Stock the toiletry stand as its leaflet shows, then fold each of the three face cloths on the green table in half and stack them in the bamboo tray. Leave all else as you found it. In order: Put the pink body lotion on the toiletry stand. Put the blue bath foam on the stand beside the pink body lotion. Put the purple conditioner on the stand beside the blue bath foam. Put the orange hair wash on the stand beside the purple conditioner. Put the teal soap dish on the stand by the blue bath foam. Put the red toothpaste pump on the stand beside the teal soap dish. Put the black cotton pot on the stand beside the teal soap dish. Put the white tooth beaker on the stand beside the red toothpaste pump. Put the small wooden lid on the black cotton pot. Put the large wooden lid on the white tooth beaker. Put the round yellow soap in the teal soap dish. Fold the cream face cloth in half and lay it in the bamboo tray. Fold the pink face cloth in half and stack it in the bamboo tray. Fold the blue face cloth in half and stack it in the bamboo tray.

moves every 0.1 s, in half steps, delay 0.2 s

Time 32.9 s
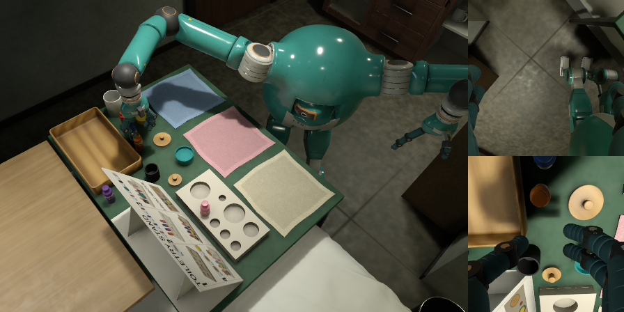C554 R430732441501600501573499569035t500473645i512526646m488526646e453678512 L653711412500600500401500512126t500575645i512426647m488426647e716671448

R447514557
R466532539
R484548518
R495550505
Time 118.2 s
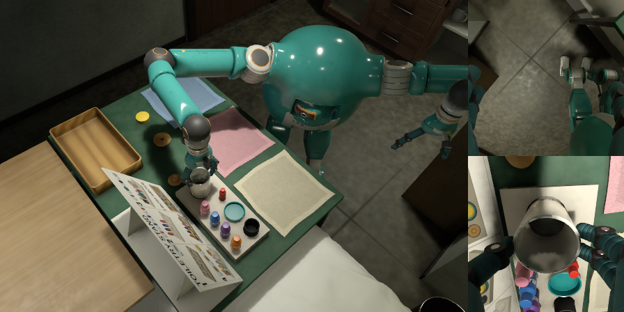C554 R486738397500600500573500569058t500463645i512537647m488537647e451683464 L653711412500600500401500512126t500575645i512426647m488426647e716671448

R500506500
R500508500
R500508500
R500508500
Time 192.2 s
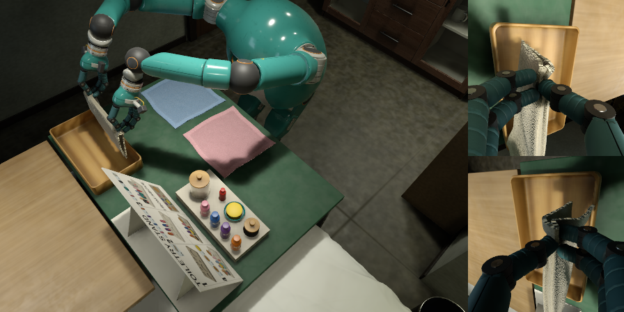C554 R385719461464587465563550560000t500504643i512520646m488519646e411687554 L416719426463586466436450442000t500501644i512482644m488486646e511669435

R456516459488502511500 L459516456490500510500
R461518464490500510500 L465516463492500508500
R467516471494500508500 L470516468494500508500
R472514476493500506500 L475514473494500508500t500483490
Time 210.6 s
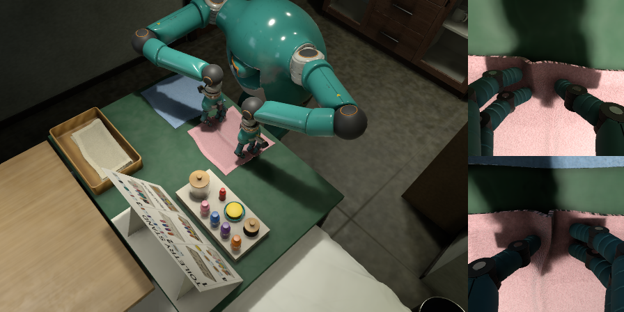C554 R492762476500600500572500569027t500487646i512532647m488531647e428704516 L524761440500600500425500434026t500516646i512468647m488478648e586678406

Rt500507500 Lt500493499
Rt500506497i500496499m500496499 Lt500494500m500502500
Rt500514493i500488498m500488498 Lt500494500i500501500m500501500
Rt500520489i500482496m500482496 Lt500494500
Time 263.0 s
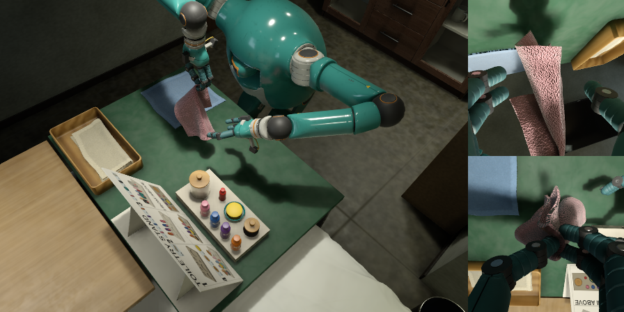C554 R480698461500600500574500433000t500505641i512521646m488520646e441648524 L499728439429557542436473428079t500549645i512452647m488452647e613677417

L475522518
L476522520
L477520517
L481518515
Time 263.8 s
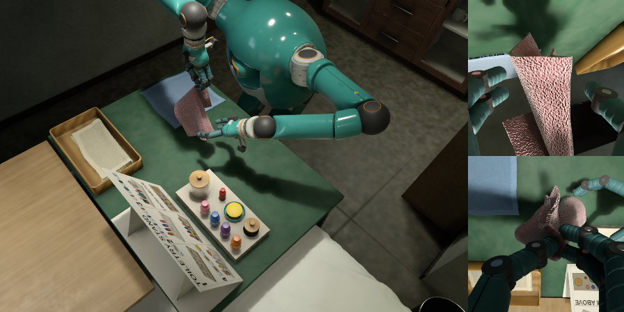C554 R480698460500600500574500433000t500505641i512521646m488520646e441648524 L491736445429557542436473428079t500549645i512452647m488452647e602678411

hold
L500500500
hold
hold
hold
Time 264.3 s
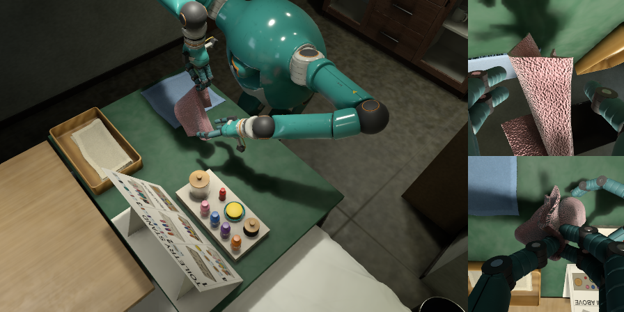C554 R480698461500600500574500433000t500505641i512521646m488520646e441648524 L490736445429557542436473428079t500549645i512452647m488452647e602677411

hold
hold
hold
hold
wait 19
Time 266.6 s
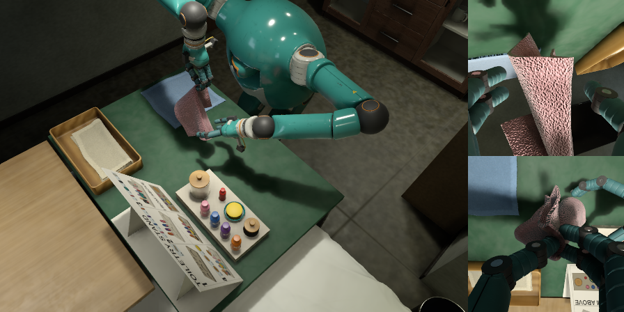C554 R480698461500600500574500433000t500505642i512521646m488520646e441648524 L490736445429557542436473428079t500549645i512452647m488452647e602677411

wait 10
Lt500495500i500504500m500504500
Lt500494500i500505500m500505500
Li500505500
Lt500496500i500505500m500505500
Lt500496500i500505500m500505500
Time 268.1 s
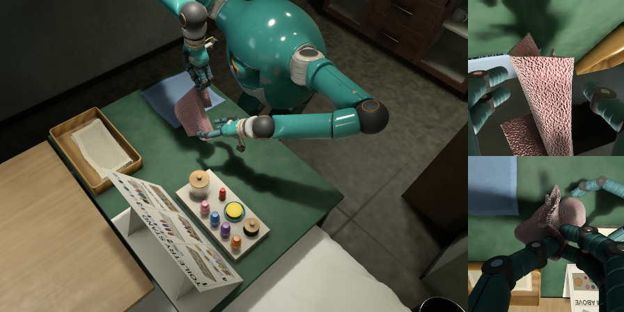C554 R480698461500600500574500433000t500505642i512521646m488520646e441648524 L490736445429557542436473428072t500544645i512455647m488456647e602677411

Lt500496500i500505500m500505500
Lt500495500i500505500m500505500
Lt500495500i500505500m500505500
Lt500495500i500505500m500505500
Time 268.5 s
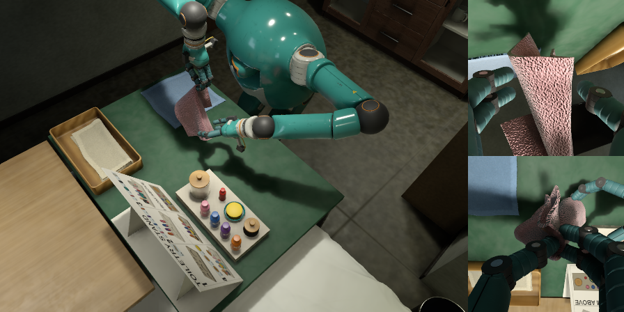C554 R480698461500600500574500432000t500505642i512521646m488520646e441648524 L490736445429557542436473428062t500540645i512461647m488461647e602677411

Lt500495500i500505500m500505500
Lt500495500i500505500m500505500
Lt500495500i500505500m500505500
Lt500495500i500505500m500505500
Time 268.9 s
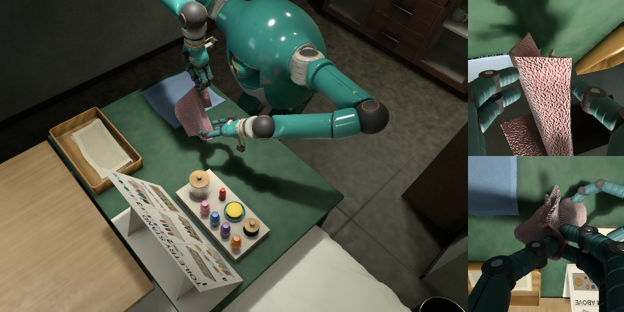C554 R480698461500600500574500432000t500505642i512521646m488520646e441648524 L490736445429557542436473428051t500534645i512466647m488467647e602677411

Lt500495500i500505500m500506500
Lt500495500i500505500m500506500
Lt500495500i500505500m500506500
Lt500495500i500505500m500506500
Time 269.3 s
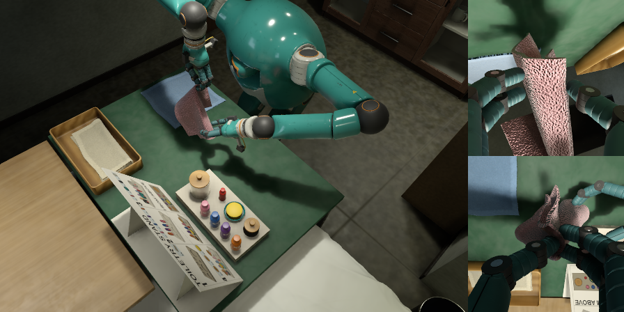C554 R480698461500600500574500432000t500505642i512521646m488520646e441648524 L490736445429557542436473428039t500528645i512472647m488473647e602677411

Lt500495500i500505500m500506500
Lt500495500i500505500m500506500
Lt500495500i500505500m500506500
Lt500495500i500505500m500506500
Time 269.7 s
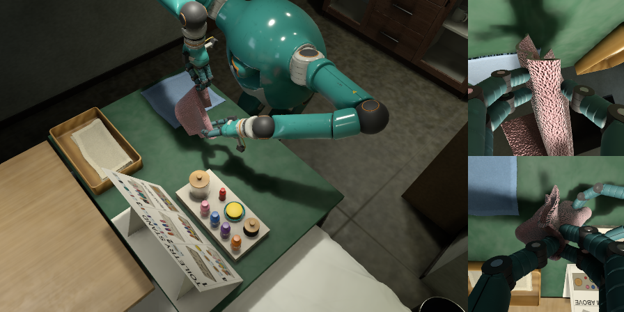C554 R480698461500600500574500432000t500505642i512521646m488520646e441648524 L490736445429557542436473428027t500522645i512477647m488480647e602677411

Lt500495500i500505500m500506500
Lt500495500i500505500m500506500
Lt500495500i500505500m500506500
Lt500495500i500505500m500506500
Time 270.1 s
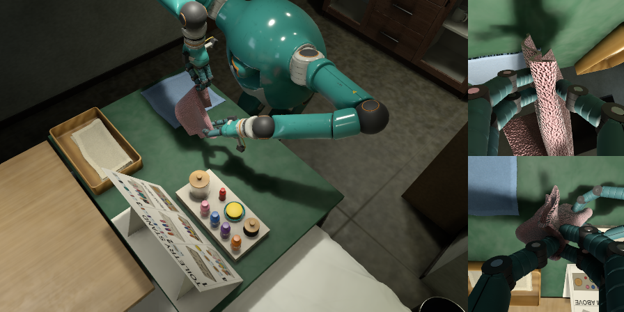C554 R480698461500600500574500432000t500505642i512521646m488520646e441648524 L490736445429557542436473428014t500516645i512483647m488486647e602677411

Lt500495500i500505500m500506500
Lt500495500i500505500m500506499
Lt500495500i500506500m500507499
Lt500494500i500506500m500508499
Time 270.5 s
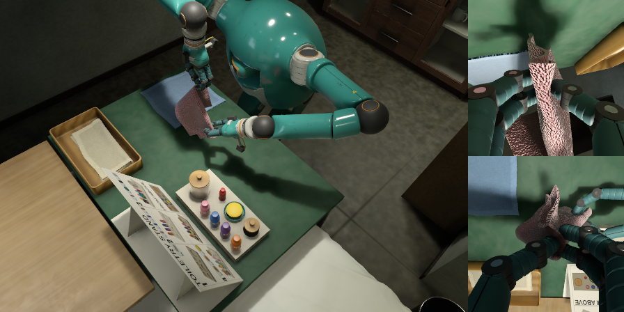C554 R480698461500600500574500432000t500505642i512521646m488520646e441648524 L490736445429557542436473428004t500512646i512488647m488492648e602677411

Lt500498499i500507499
Li500508499m500504498
Li500509499
Lt500491497i500505498m500508497
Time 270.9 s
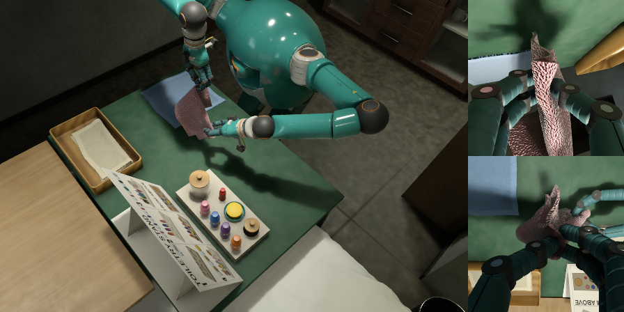C554 R480698461500600500574500432000t500505642i512521646m488520646e441648524 L490736445429557542436473428003t500512647i512492648m488493649e602677411

Lt500483493i500510494m500514494
Lt500476488i500515491m500520491
Lt500474486i500518490m500522489
Lm500521489
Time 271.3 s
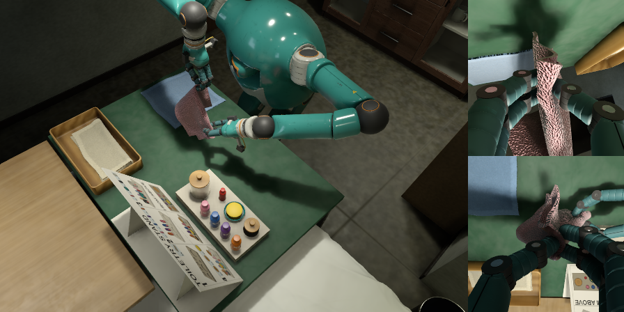C554 R480698461500600500574500432000t500505642i512521646m488520646e441648524 L490736445429557542436473428001t500512647i512494648m488494648e602677411

hold
hold
hold
hold
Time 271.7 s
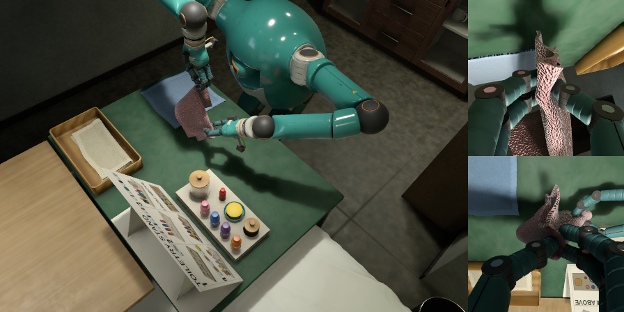C554 R480698461500600500574500432000t500505642i512521646m488520646e441648524 L490736445429557542436473428000t500511646i512494647m488495648e602677411

hold
hold
hold
hold
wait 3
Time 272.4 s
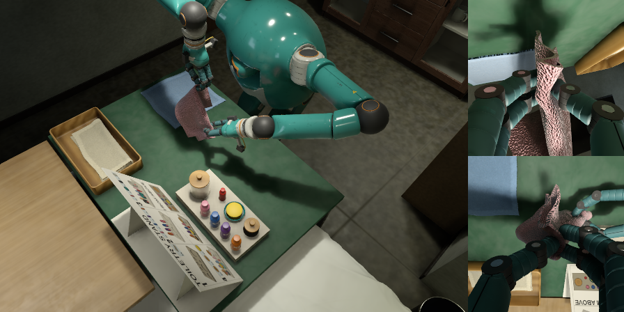C554 R480698461500600500574500432000t500505642i512521646m488520646e441648524 L490736445429557542436473428000t500511646i512494647m488495648e602677411

hold
hold
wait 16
R498500500500496500500 L500498498498498498500
R498502500500494500500
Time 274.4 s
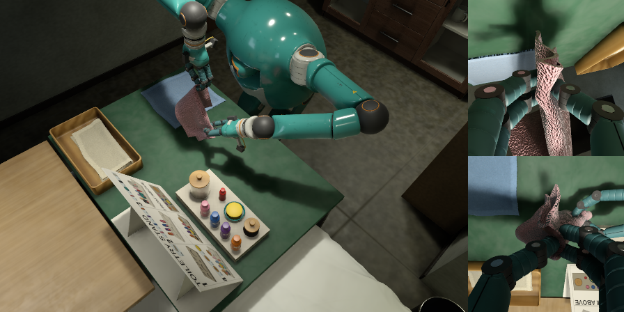C554 R480698461500600500574500432000t500505642i512521646m488520646e441648524 L490736445429557542436473428000t500511646i512494647m488495648e602677411

R497504503500492500500 L500496498497500497500
R495504503500488500500 L500494498496500493500
R492506502500486500500 L500492498496500491500
R492508502500484500500 L502492498496500491500
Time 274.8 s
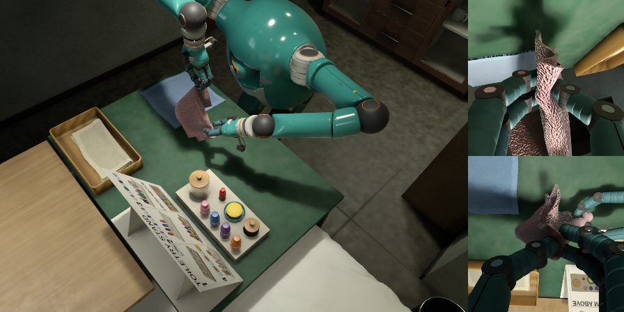C554 R479699461500600500577500436000t500505642i512521646m488520646e440649525 L490735445430559540436473428000t500511646i512494647m488495648e601676411

R492508502500482500500 L501492496494500491500
R490508502500480500500 L499490496494500491500
R489510505500476500500 L499488496493500489500
R489512505500474500500e489506507 L501488496493500487500
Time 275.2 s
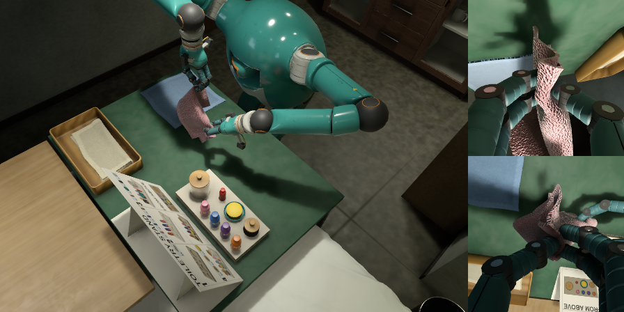C554 R478700461500600500584500446000t500505642i512521646m488520646e438650525 L490733444434565538434474429000t500511646i512494647m488495648e600674411

R489512505500472500500 L501486496493500485500
R486512503500472500500 L499486494492500483500
R486512503500470500500 L498484492490500484500
R487512505500470500500 L501484494490500484500
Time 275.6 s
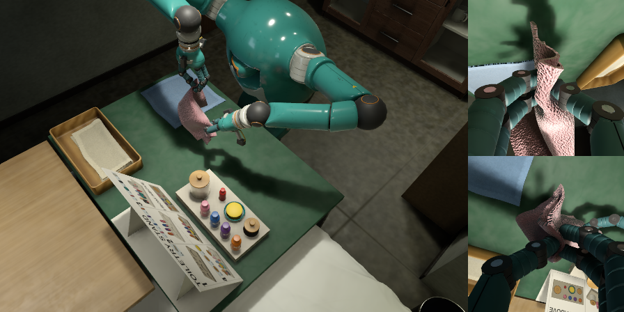C554 R475703462500600500593500464000t500505642i512521646m488520645e436652526 L491731443441573534432477430000t500511646i512494647m488495648e597671411

R487512505500470500500 L501484494490498482500
R487512505500470500500 L501482494489498480500t500476487
R484514504500470500500 L501482494489500480500
R486514503500470500500 L501484494489500480500
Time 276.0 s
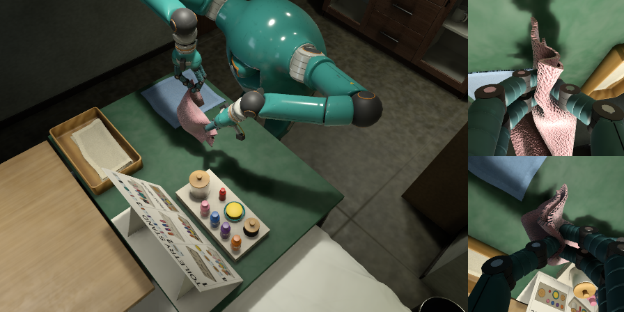C554 R472705463500600500599500486000t500505642i512521646m488519645e433656527 L491728441451583527430481431000t500511646i512494647m488495648e592668411

R487514505500470500500 L501484494489500480500
R487512505500470500500 L499482494490500482500
R487512505500470500500 L499482494490500482500
R487512505500470500500 L499484494489500480500
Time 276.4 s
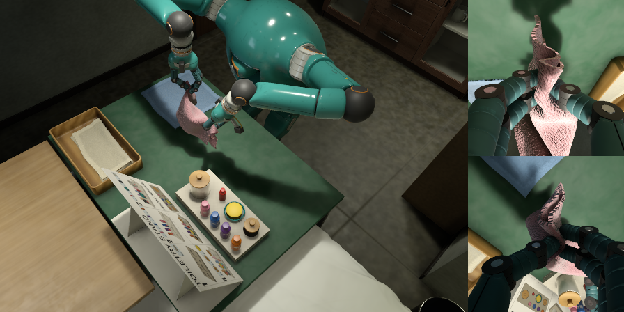C554 R469708464500600500600500508000t500505642i512521646m488519645e430659528 L492724440464591520427486433000t500511646i512494647m488495648e585663411

R486512503500470500500 L501486494489500480500
R486514503500470500500 L501486494490500482500e467474510
R487512505500470500500 L501486494492498483500
R487512505500470500500 L499486496493498485500
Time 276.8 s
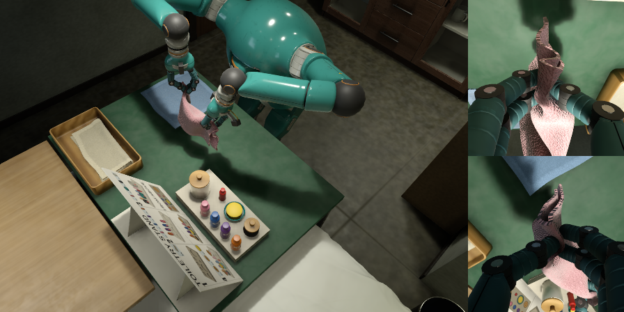C554 R466711465500600500595500530000t500505642i512521646m488519645e428662529 L492721438477596513426491434000t500511646i512494647m488495648e577658412

R486512503498472500500 L499488496493500485500
R488512503500474500500 L501490496493500487500
R489510505500478500500 L501490496493500489500e478498501
R491508504500480502500 L501492496493500489500e477502499
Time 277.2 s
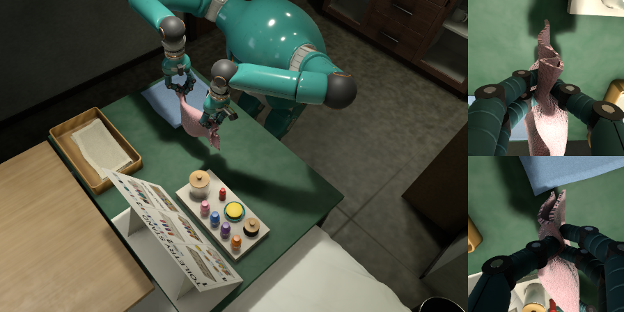C554 R464713466500600500587500550000t500505641i512521646m488519645e425665530 L492718437488599507425496434000t500510646i512494647m488495648e571655414

R492506502500482502500 L499492496493500489500e480498501
R492506502500482500500 L500494498494500491500
R494506501500486500500 L500494498496500493500
R495506503500488500500 L500494498497500495500
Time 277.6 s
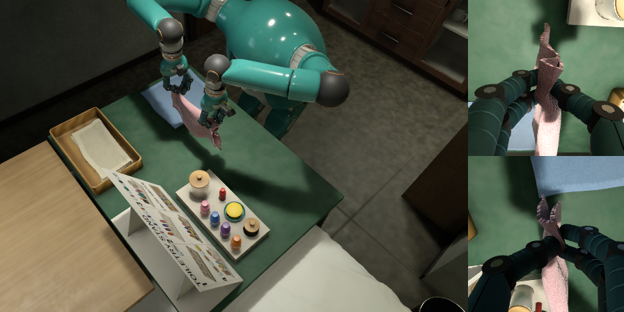C554 R462715466500600500578500562000t500505641i512521646m488519645e424666531 L492717436495600503425498434000t500510646i512494647m488495648e567654414

R496504501500490500500 L500496498497500495500
R496502501500494500500 L502498498
R498502500 L500498498500500498500
hold
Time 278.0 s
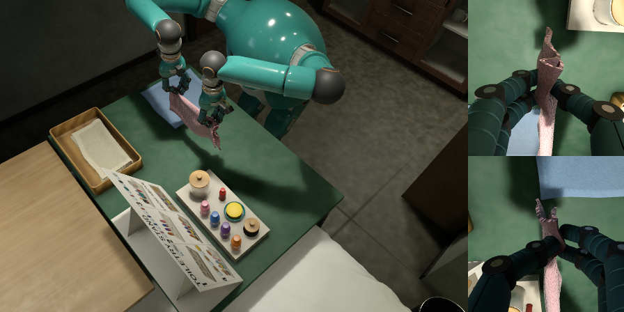C554 R461716467500600500573500568000t500505641i512521646m488519645e424667532 L492716435499600500425500434000t500510646i512494647m488495648e565654415

L500500500
hold
hold
hold
